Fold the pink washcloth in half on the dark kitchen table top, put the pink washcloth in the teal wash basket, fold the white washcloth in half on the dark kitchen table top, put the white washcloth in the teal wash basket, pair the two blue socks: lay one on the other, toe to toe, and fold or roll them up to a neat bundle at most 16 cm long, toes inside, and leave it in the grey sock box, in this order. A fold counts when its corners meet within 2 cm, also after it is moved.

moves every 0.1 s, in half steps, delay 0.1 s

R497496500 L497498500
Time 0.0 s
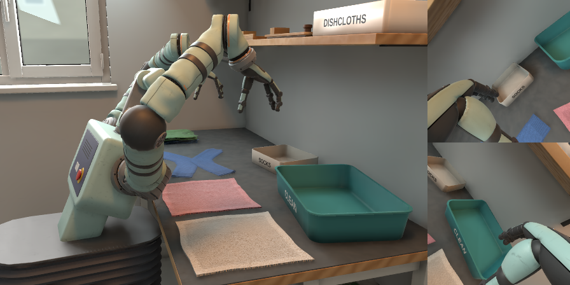C514 R525539485500600500591500542080t513490603i518589604m503590605e462541435 L494546591500600500409500458080t513510603i518411604m503410605e436527642

B496500498
B486499494
L493494499 B473497488
B461496482
R485494493 B451496477
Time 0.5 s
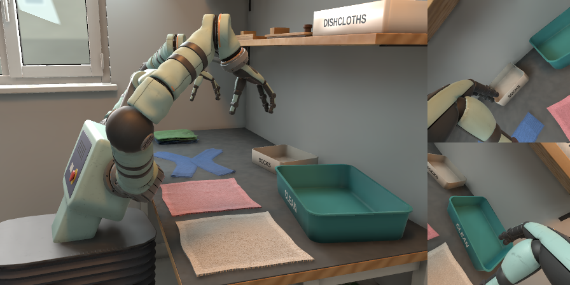C514 R515539475500600500592500539080t513490603i518589604m503590605e449541428 L487546583500600500408499461080t513510603i518411604m503410605e430527635

B444496474
B440495472
B439495472
B443496474
B449496476
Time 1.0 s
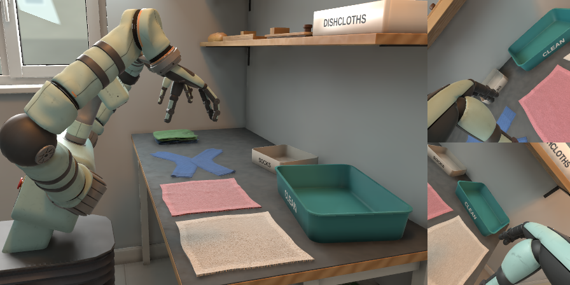C514 R482539449500600500595500530080t513490603i518589604m503590605e417541411 L465545559500600500405500470080t513510603i518411604m503410605e416527619

B458497480
B469497486
B482498492
hold
hold
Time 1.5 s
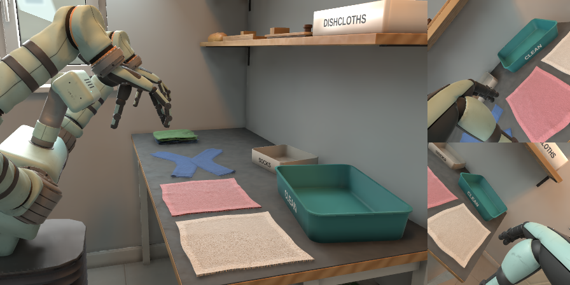C514 R462539436500600500597500525080t513490603i518589604m503590605e392541400 L450545547500600500403500475080t513510603i518411604m503410605e404527608

hold
hold
hold
hold
hold
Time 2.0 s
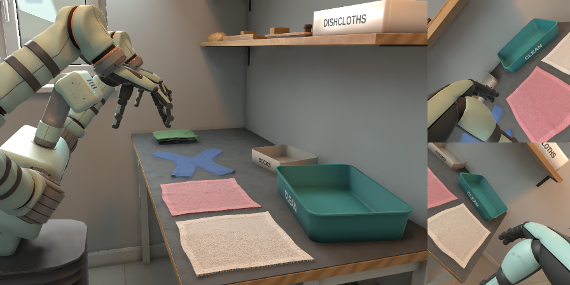C514 R462539436500600500597500525080t513490603i518589604m503590605e391541400 L451545547500600500403500475080t513510603i518411604m503410605e404527607

hold
hold
hold
R496498502 L496498502
hold
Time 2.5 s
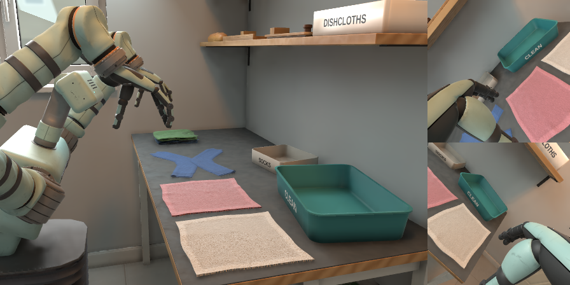C514 R463540437500600500597500525080t513490603i518589604m503590605e392541400 L451546547500600500403500475080t513510603i518411604m503410605e404527608

R499500502e505492491 L499500502e505496504
Re503486484 L499500502e503488505
Re500480482 Le502484507
Re500480482 Le503484508
Re500476482 Le502482507
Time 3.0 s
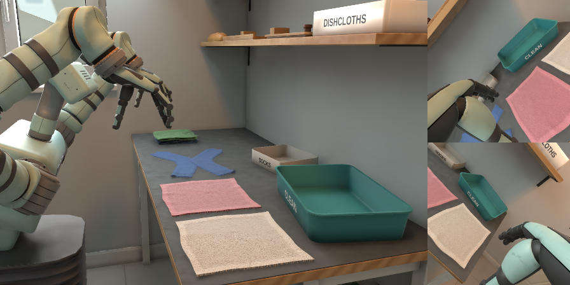C514 R463540436500600500597500525080t513490603i518589604m503590605e390538396 L451546547500600500403500475080t513510603i518411604m503410605e403523609

R500500503e497472482 L500502503e502480507
Re494468482 Le500478506
Re492464485 Le500476506
Re490462487 L496498502e500478506
R497496500e492462488 Le499478504
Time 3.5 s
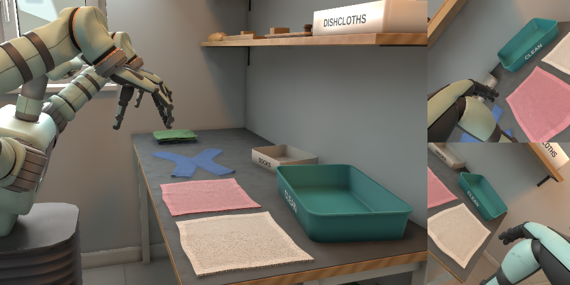C514 R463540437500600500597500525080t513490603i518589604m503590605e387528391 L451546547500600500403500475080t513510603i518411604m503410605e402516611

Re493464489 L499498502e500480503
Re494468492 L499498502e500484503
R497496503e497472495 Le499486502
Re498478496 L497496503e499490502
R496494502 L496494502e500492500
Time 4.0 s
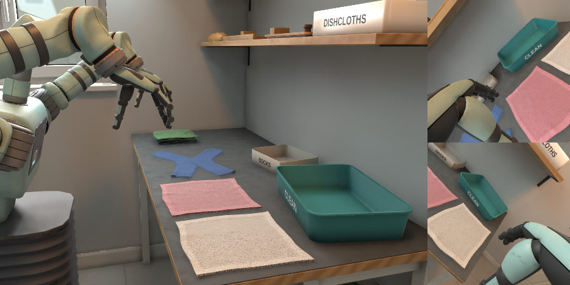C514 R463540437500600500597500525080t513490603i518589604m503590605e384520389 L451546547500600500403500475080t513510603i518411604m503410605e401511611

hold
hold
hold
hold
hold
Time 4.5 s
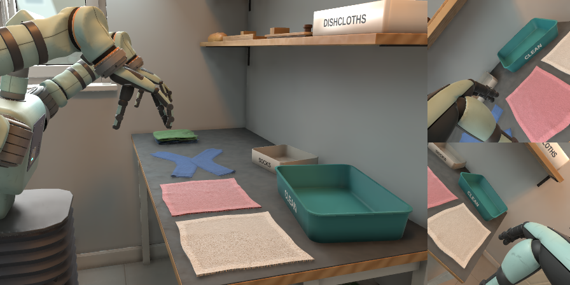C514 R463540437500600500597500525080t513490603i518589604m503590605e383519389 L451546547500600500403500475080t513510603i518411604m503410605e401510611

hold
L504508511t500496501i500504501m500504500
L515522523t500490501i500510501m500510500
L526540541t500489501i500512501m500512500
L534556553t500487500i500512500m500512500
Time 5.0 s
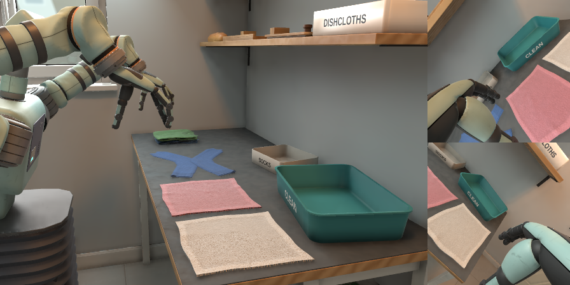C514 R463540436500600500597500525080t513490603i518589604m503590605e383519389 L454550550500600500403500475074t513504605i518418606m503417605e402513613

L539562559t500489500i500511500m500512500
L539564559t500489500i500511500m500512500
L538564557t500487500i500511500m500512500
L535560554t500496500i500501500m500501500
L527544542t501486498i500507499m500503499
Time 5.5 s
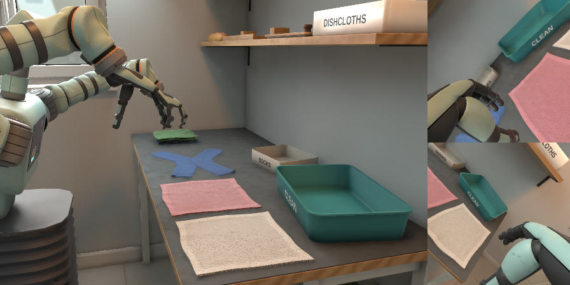C514 R463539437500600500597500525080t513490603i518589604m503590605e383519389 L466570568499600500403499475038t513486605i518435606m504435605e401531624

L518528528t500499500i500504500m500504500
L507512514t500497500m500505500
L499502504i500501500m500500501
Lt500487497i500508498m500503499
L497496500t499500500i500501500m500502500
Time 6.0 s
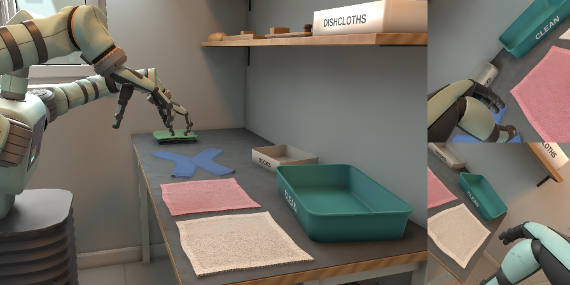C514 R463539437500600500597500525080t513490603i518589604m503590605e383519389 L469574571500600500403500475031t513482604i518440605m504437605e401535626

Lt500502500i500499500m500502500
Li500496501
L496494502
hold
L497494500
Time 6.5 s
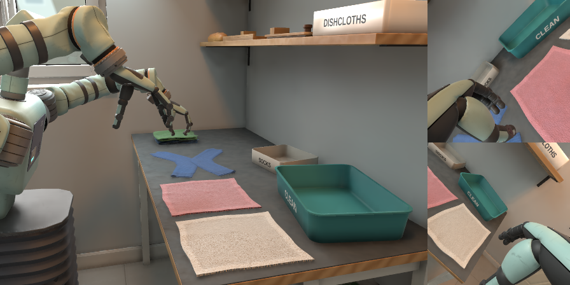C514 R463539437500600500597500525080t513490603i518589604m503590605e383519389 L469574571500600500403500475029t513481604i518440605m504439605e401534626

hold
hold
hold
R502500504502500501500
R512510510506502502500e528510495
R530524523510504503500e553522493
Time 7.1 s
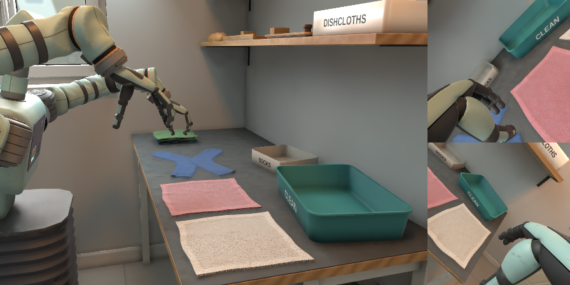C514 R463540437499600501597501525080t513490603i518589604m503590605e385520389 L469573571500600500403500475029t513482604i518440605m504439605e401534626

R546538542513504506500e579530497 L497498500
R557550565515504510500e601534505
R562556593514504512500
R559562619509502511500e631530541
R550562641505500507500e631520562
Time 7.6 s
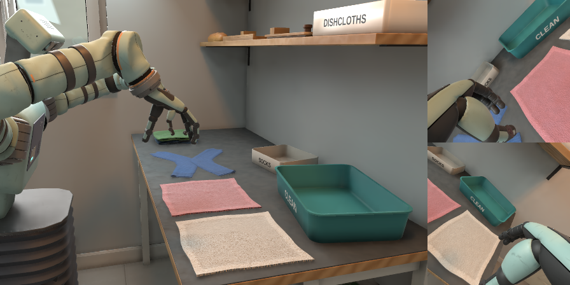C514 R478554455490599514597507522080t513490603i518589604m503590605e414528393 L469574571500600500403500475029t513482604i518440605m504439605e401534626

R537558656499498502500e627506585
R522552659491498498500e616494602
R507546651488498492500e595480610
R498538635488496487500e572476609
R490530613489496485500e552474602
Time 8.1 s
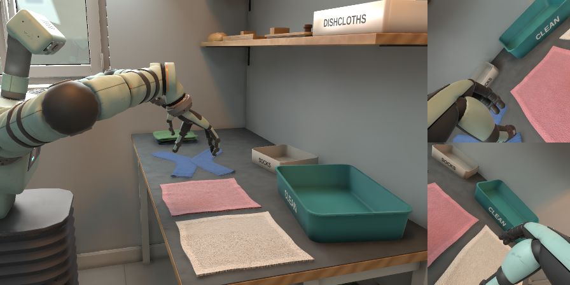C514 R486568492489599508597509522080t513490603i518589604m503590605e438526414 L469573571500600500403500475029t513482604i518440605m504439605e400534626

R490522586492496485500e533478581
R492512556493498486500e520484559
R494506529497498492500e511494533
R495500509
hold
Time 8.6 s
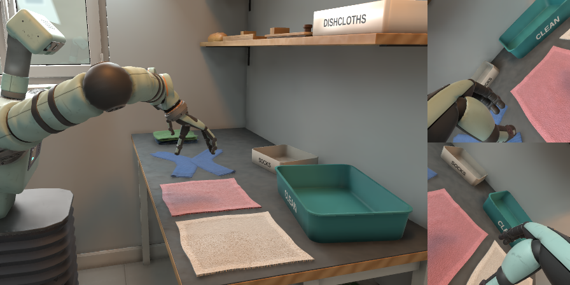C514 R485575513500600500597500525080t513490603i518589604m503590605e447521434 L469574572500600500403500475029t513482604i518440605m504439605e400534626

hold
hold
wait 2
R496494499
hold
hold
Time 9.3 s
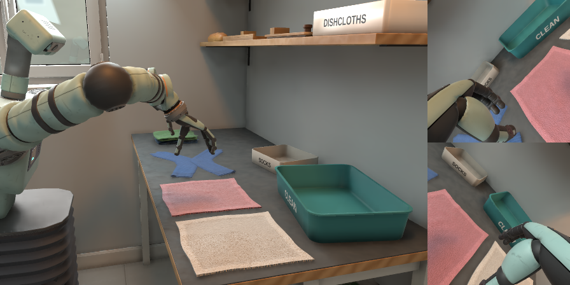C514 R484574513500600500597500525080t513490603i518589604m503590605e447521433 L469573572500600500403500475029t513482604i518440605m504439605e400534626

hold
R506504502t500505501i500495501m500494500 L506504502
R516514506t500511501i500489501m500489500 L517514504
R530526508t500511501i500487501m500488500 L532526506
R541534511t500512500i500488500m500488500 L542534507
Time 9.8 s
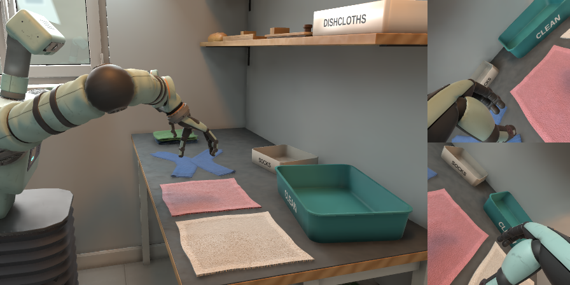C514 R488578514500600500597500525068t513499605i518579606m503580605e448523435 L473577572500600500403500475029t513482604i518440605m504439605e402537625

R545538512t500511500i500489500m500488500 L546540508
R545540512t500512500i500489500m500488500 L546540511
R545540512t500512500i500489500m500488500 L546538511
R543538511t500504500i500498500m500499500 L545538509
R545538512t501514498i500492499m500496499 L546540508
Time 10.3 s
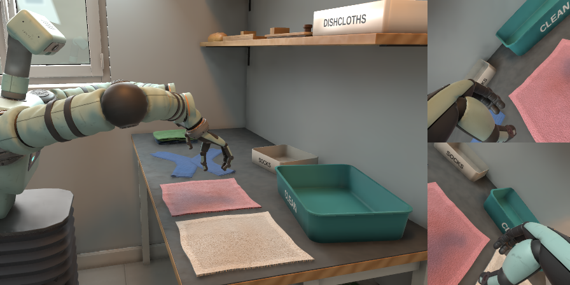C514 R502589517499600500597501525037t513514605i518564606m503564605e453532442 L486589575499600500403499475029t513482604i518440605m504439605e408546621

R544540514t500501500i500497500m500497500 L548540509
R544540514i500499500m500498500 L548540509500500497500
R545538512t500509498i500492498m500495499 L548540509
R545538512t500501500i500500499m500498500 L546540508
R545538512501502498500t500506499i500496499 L546538508
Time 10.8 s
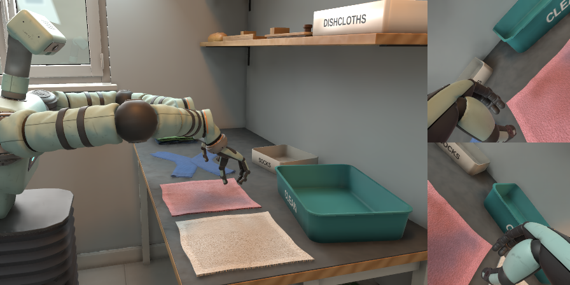C514 R514600521499600500597501525025t513521604i518557605m504561605e456540449 L499600578499600500403499475029t513482604i518440605m504439605e413553615

R545538512t500496501i500504501 L546538511
R542538512 L545540509
R533536510 L534538506
R523536507t500498500 L523534504
R510532503 L511532502
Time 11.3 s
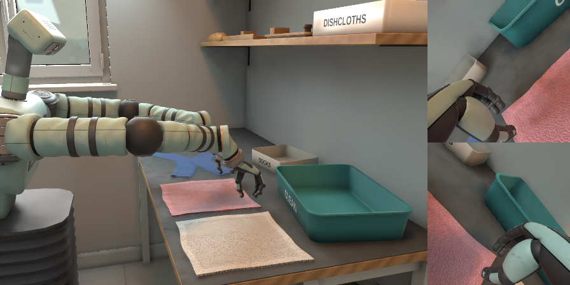C514 R526613524499600500597501524029t513519604i518560605m504560605e457553461 L511613580500600500403500475029t513482604i518440605m504439605e419562604

R502530501 L503530500
R497522500e498514514 L497522500
R496514499 L496512499
R496504499 L496504499
hold
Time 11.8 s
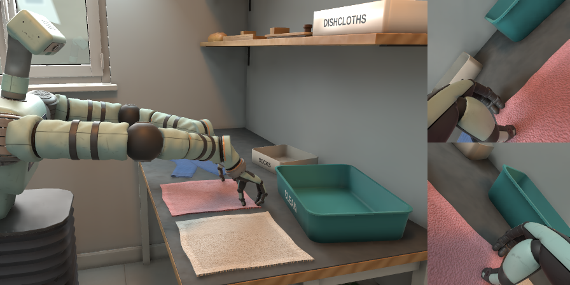C514 R526618525500600500597500524029t513519604i518561605m504561605e457555463 L512618580501600500403501475029t513481604i518439605m504439605e420565602

Lt500501501
hold
Rt500502500i500498500m500498500 Lt500499501i500503500m500503500
Rt500504500i500496500m500495500 Lt500495500i500506500m500505500
Lm500505500
Rt500504500i500495500m500495500 Lt500494500i500506500m500505500
Rt500505500i500495500m500495500 Lt500494500i500507500m500505500
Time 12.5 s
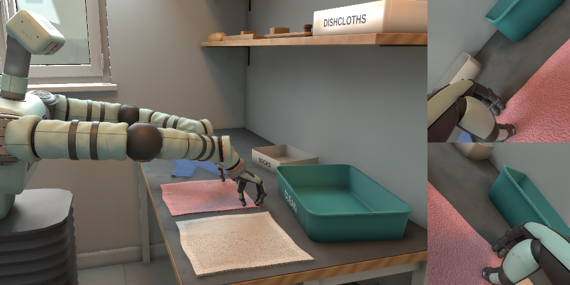C514 R526618525500600500597500524025t512520604i518558605m504557605e457555463 L512618580501600500403501475023t513479605i518443606m504443605e420565602

Ri500495500m500495500 Lt500494500i500507500m500505500
Rt500505500i500494500m500495500 Lt500492499i500508499m500506500
Rt500506500i500494500m500495500 Lt500491499i500509499m500506500
Ri500493500m500495500 Li500508499m500506500
Rt500507499i500492499m500494499 Lt500492499i500507499m500506499
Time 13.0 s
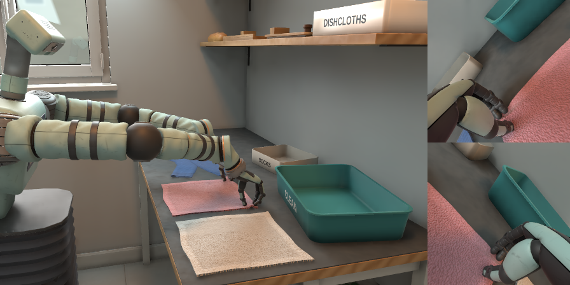C514 R526618525500600500597500524018t512522605i518553606m504552606e457555463 L512618580501600500403500475011t512474605i518451606m504450606e420565602

Rt500508499i500492499m500494499 Lt500493499i500507499m500506499
Ri500492499m500494499 Lt500493499i500506499m500506499
Rt500505499i500493499m500495500 Lt500498499i500506499m500505500
Rt500501499i500493499m500495500 Li500506498m500505500
Ri500494499m500495500 Li500502499m500506500
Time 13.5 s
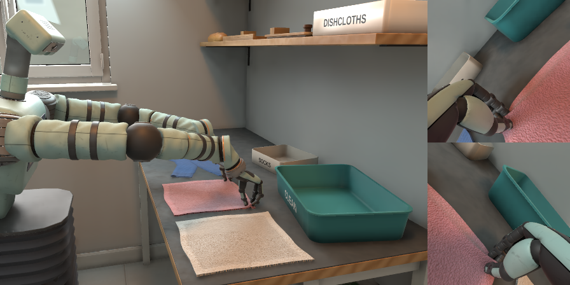C514 R526618525500600500597500524005t512526605i518544606m503545605e457555463 L512618580500600500403500475003t513472605i518456606m503457606e420565602

Ri500495499m500495500 Lt501490497i499505498m500502498
Rt500501500i500496499m500494500 Lt502478492i498512495m500505496
Rt501513497i499493497m500496498 Lt504467485i497519490m501509493
Rt503526491i498485493m501492495 Lt504465483i497521489m501510494
Rt504535484i497480489m501489493
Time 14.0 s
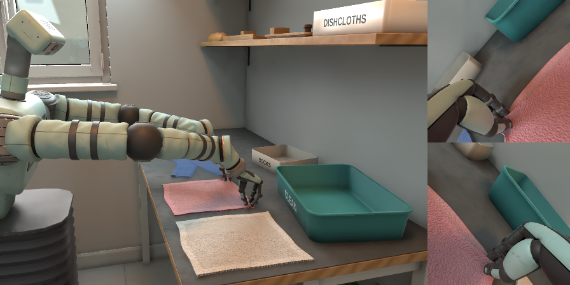C514 R526618525500600500597500525001t513526605i518540605m503541606e457555463 L512618580500600500403500475000t513471605i518458605m502458604e420565602

Ri497479488
Li497522488m501510494
Lt504466482m500511494
Rm500488493
Rt504533484
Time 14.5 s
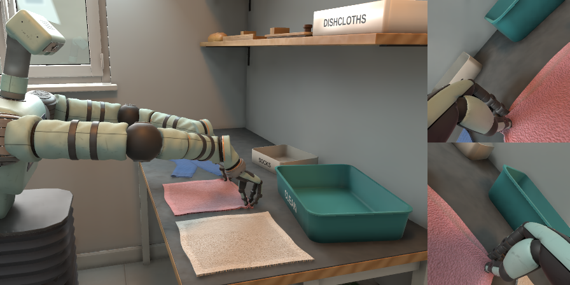C514 R526618525500600500597500524000t513527605i518540605m504541606e457555463 L512618580500600500403500475000t513470605i518458606m504458605e420565602

hold
hold
R490494497500500497500 L491494498500500497500
R481482494501500493500 L480482496502500494500
R462462492503500490500 L462462492503500490500
R442444487505500485500 L445444487503500484500
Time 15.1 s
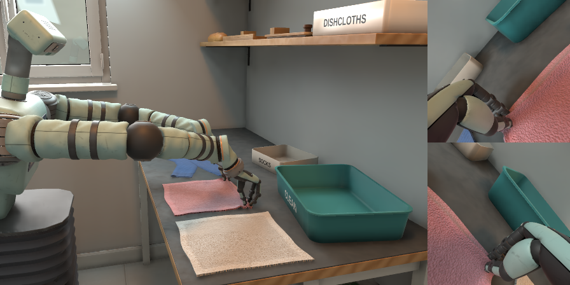C514 R525617524502600500597498524000t513528605i518540605m504542606e457553460 L510617580502600501403502475000t513470605i518457606m505458605e418564605

R426442482505500478500 L426440482505500478500
R418450479505500475500i497478487 L416448481505500475500e459482557
R412466480507500474500 L413464478507500474500
R412480480506500471500m500487492 L413480478508500472500
R415500480506500471500 L415500480508500472500
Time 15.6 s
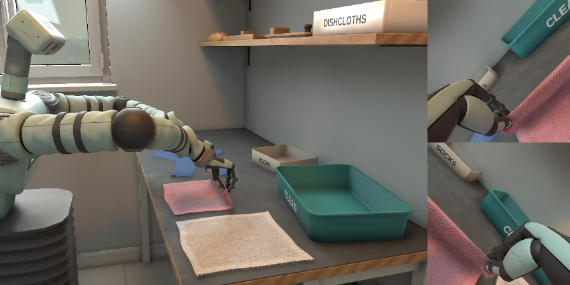C514 R504604519526596507593473524000t513528604i518540605m504542606e455544440 L489603575526596507407527476000t513470605i518457606m506458605e405560623

R416516481506500471500e497532479 L416518481508500472500
R422526483507500474500e499542489 L423528482507500474500
R434532485507500480500e500550497 L433532482505500478500
R445536487505500485500e500550500 L446534486505500485500
R454536489502500491500 L455534488502500491500
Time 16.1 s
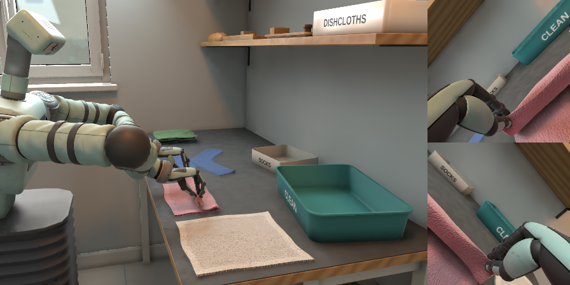C514 R485608515547588512585452521000t513528604i518540605m504541606e454553436 L471608570547587512415548479000t513470605i518457606m506457606e399570627

R467528493500500494500 L468526491502500494500
R477518496500500497500 L478518495501500496500
R487508497501500498500 L487508497e498504499
hold
R498498499
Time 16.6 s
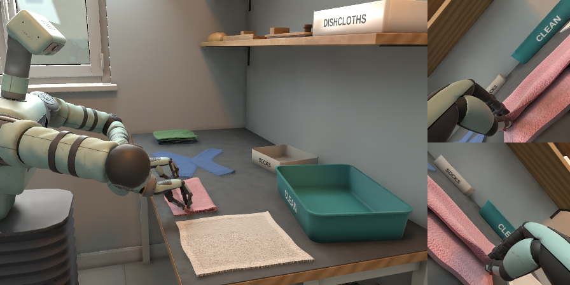C514 R478615514551585514582447521000t513529604i518540605m504541606e453561436 L464615568552585513418553479000t513470605i518457606m506457606e396578627

hold
hold
hold
L498498499
R498500499 L498500499
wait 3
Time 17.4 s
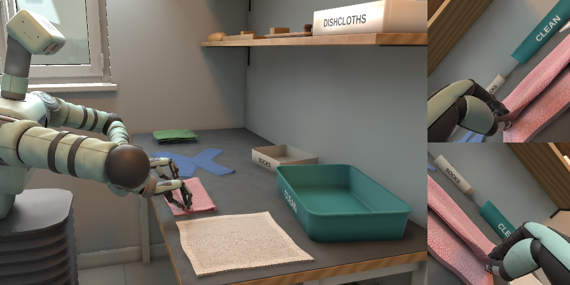C514 R478615513551585513582447521000t513528604i518540605m504541606e453561436 L464615568552585513418553479000t513470605i518457606m506457606e396577627

Rt503530486i497481489m500489494 Lt503469484i497521489m499510494
R500496500t502518493i499493496m500499497 Lt501482492i499509495m498502497
Rt500501499i500510501m499510499 Lt500500498i500493499m499490499
Rt499493500i500515501m499512500 Lt499509500i499487500m500488500
Rt499491500i499517500m499514500 Lt499511500i499486499m501485501
Ri499511499 Lm501491501
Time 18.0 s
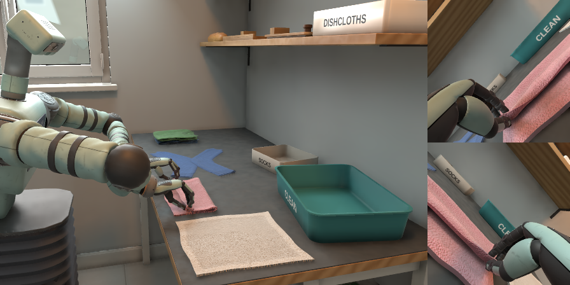C514 R478615513551585513582447521011t513527604i518551606m504551605e453561436 L464615568552585513418553479011t513472604i518448605m503449604e396577627

Rt500497501i500504500m500504500 Lt500504501i500497500m501496501
Ri500499500
R497496500 L498496499
R497494500 L498494499i500501500
Lt501499500
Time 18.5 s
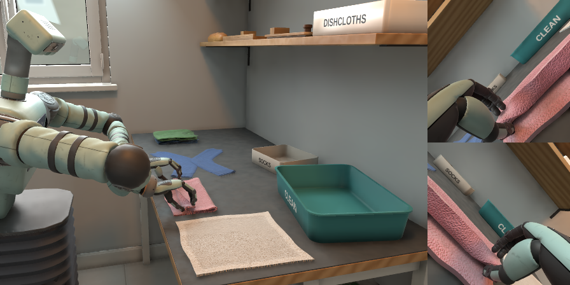C514 R478615514551585513582447521022t512522605i517557605m504557605e453561436 L464615568552585513418553479023t512479605i518443605m504443606e396577627

R498494499 L497494500
R498494499 L497492500
R497492500
R491492498 L494492498
R484492494 L485490495
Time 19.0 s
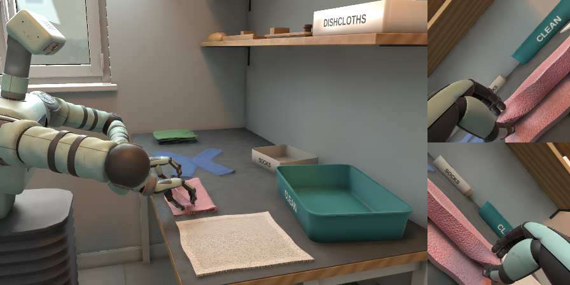C514 R478614513551585513582447521022t512522605i517557605m504557605e453561436 L463614568552585513418553479022t513478605i518443605m504443606e396577627

R474490493e500500500 L474490493
R467488493e500502500 L465488491
R462480492499500502500e498502496 L464480490
R465470491497500503500e498496493 L465470491499500504500
R475458495498500506500e500478494 L477456493499500507500
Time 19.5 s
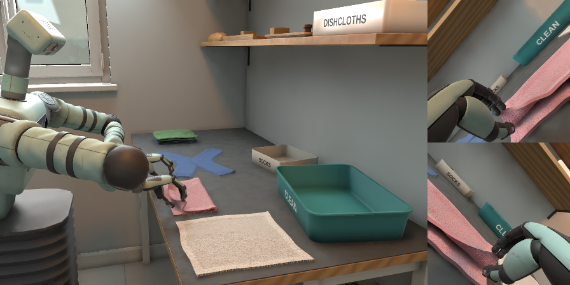C514 R470611511551585513583448521022t512522605i517557605m504557605e453561435 L456611566551585513418553479022t513478605i518443605m504443606e394579628

R496440499498500511500e501450493 L497440497498500511500
R510436503497500513500e501438493 L510436501495500515500
R513448503497500513500 L513448503497500513500
R509464502498500509500 L509464502499500507500
R503480500 L503482500
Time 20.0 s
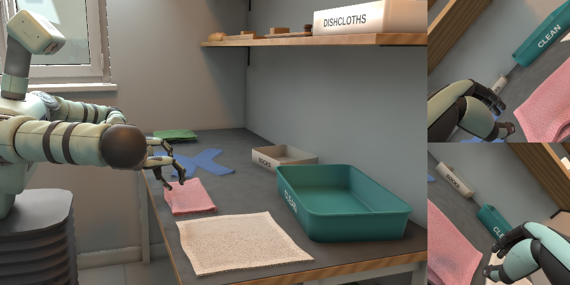C514 R470597511541590511588457522022t512522605i517557605m504557605e453550432 L456597566542590510412543478022t513478605i518443605m504443606e396571629

hold
L498496499
R499498502
R503500503500500503500t500496500i500504500m500504500 L503500500500500503500t500505500i500496500m500496500
R512504505499500507500t500491500i500509500m500509500 L511504502498500509500t500510500i500490500m500491500
R525512508495502515500t500488500i500512500m500512500 L526510504495500515500t500513500i500488500m500488500
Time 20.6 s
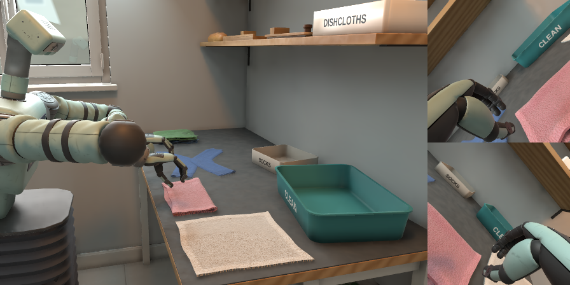C514 R472596512539591510588459523026t512520605i517559605m503559605e453548432 L457597567540591510411541478026t513480605i518441605m504441606e397569629

R539518513493502523500t500490499 L543518508495500522500
R551522517492500528500 L555522510492500528500e518482489
R554524520494500529500 L557524510492500530500
R555526518495500530500 L557524510492500530500
R555526518494500532500 L559524511491500532500
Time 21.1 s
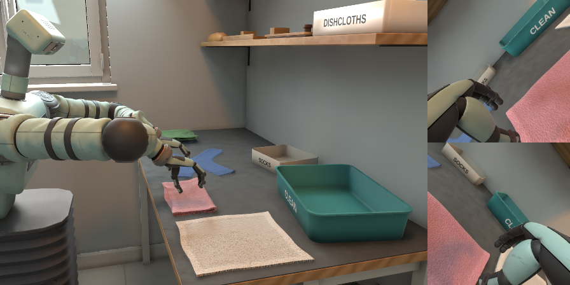C514 R482603516520598504595480523047t512509604i517569605m503569605e453547435 L469603569519598505405520476047t513491605i518431605m504430606e401566626

R549526516494500529500 L555526510492502528500
R539528513495500522500 L542528507495502522500
R526528509497500513500 L527528505495500515500
R510528503498500506500 L511526502
R500528500 L500528500
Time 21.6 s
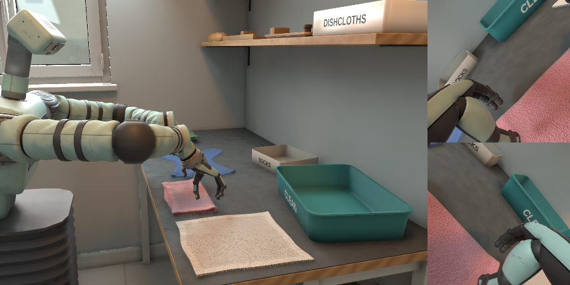C514 R494611520496600499597504524048t512509604i517569605m503570605e456550443 L481611571495600499403495476048t513491605i518431605m504430606e408567619

R497528500e501516508 L497528500500500500500
R497524500 L497524500
R498516499 L498516499
R498510499 L498510499
hold
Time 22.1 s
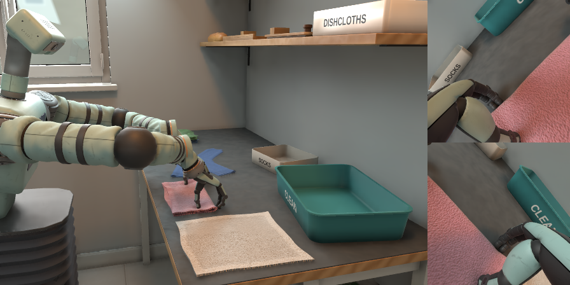C514 R494618520495600498597505524048t512508604i517569605m503569605e456554444 L482618571495600498403494476048t513491605i518431605m504430606e407571618

Rt501501501
Lt500500499
R498508499500500500500
Rt500505500i500495500m500495500 Lt500494500i500505500m500505500
hold
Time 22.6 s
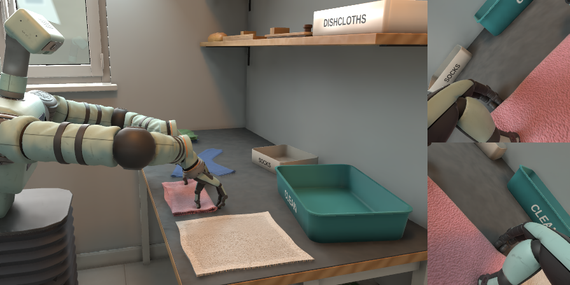C514 R494618520495600499597505523048t512509605i517569605m503569605e456554445 L482618571495600498403494476048t513492604i518431605m504430605e407571618

R497508497 L497504500i500505500
Ri500495500m500495500 Lt500499500i500505500m500505500
Rt500505500i500495500m500495500 Li500505500m500505500
Ri500495500m500495500 Li500505500m500505500
Rt500501500i500495500m500495500 Li500505500m500505500
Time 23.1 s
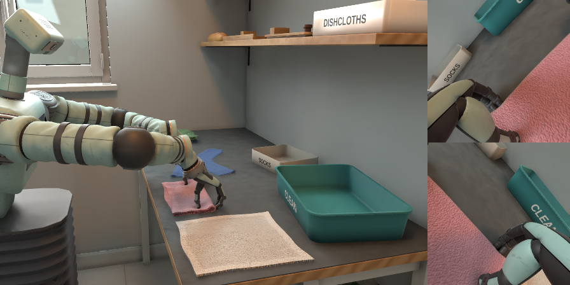C514 R494618520495600499597505523042t512509604i518566606m504561605e456554444 L482618571494600498403494476039t513491604i518440605m504439605e407571618

Ri500494500m500495500 Li500505500m500505500
Rm500495500 Li500505500m500505500
Ri500494499m500495500 Li500505500m500505500
Ri500493499m500495500 Li500505500m500505500
Rm500495500 Li500505500m500505500
